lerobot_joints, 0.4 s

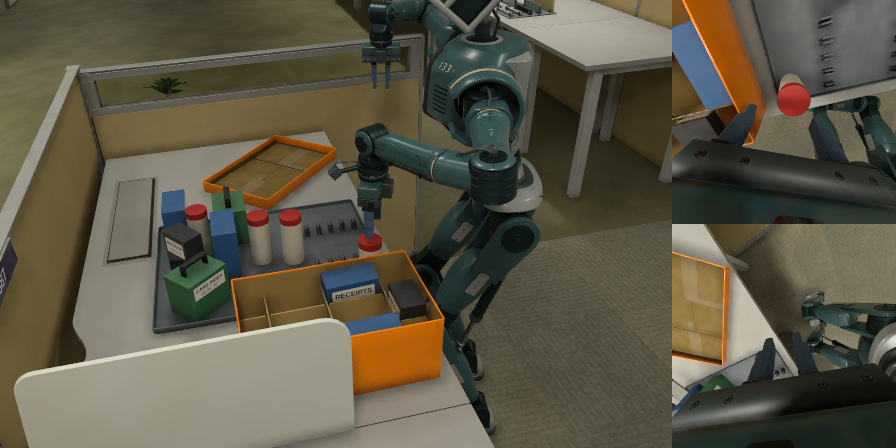R joints 127 76 -103 140 -67 98 -26, 275 -268 318, 1 0 -100, -100 0 -1, 26. L joints 86 88 -91 135 -94 87 36, 300 332 198, 1 1 -100, -20 -98 -1, 74. Torso joints 400. Base. Camera 294 1526 949, 7 -84 -53, -100 -5 -4
{"right_j1.pos": 127.2, "right_j2.pos": 76.1, "right_j3.pos": -103.4, "right_j4.pos": 139.7, "right_j5.pos": -67.4, "right_j6.pos": 97.9, "right_j7.pos": -25.8, "right_grip.pos": 23, "left_j1.pos": 86.4, "left_j2.pos": 87.9, "left_j3.pos": -90.8, "left_j4.pos": 135.4, "left_j5.pos": -93.9, "left_j6.pos": 87.2, "left_j7.pos": 35.9, "left_grip.pos": 67, "t1.pos": 399.5, "forward.pos": 0.0, "left.pos": 0.0, "turn_left.pos": 0.0}

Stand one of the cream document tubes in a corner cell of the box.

{"right_j1.pos": 127.2, "right_j2.pos": 76.1, "right_j3.pos": -103.4, "right_j4.pos": 139.7, "right_j5.pos": -67.4, "right_j6.pos": 97.9, "right_j7.pos": -25.8, "right_grip.pos": 23, "left_j1.pos": 85.2, "left_j2.pos": 84.2, "left_j3.pos": -91.3, "left_j4.pos": 135.5, "left_j5.pos": -95.8, "left_j6.pos": 86.1, "left_j7.pos": 37.3, "left_grip.pos": 67, "t1.pos": 399.5, "forward.pos": -0.1, "left.pos": 0.2, "turn_left.pos": 0.0}
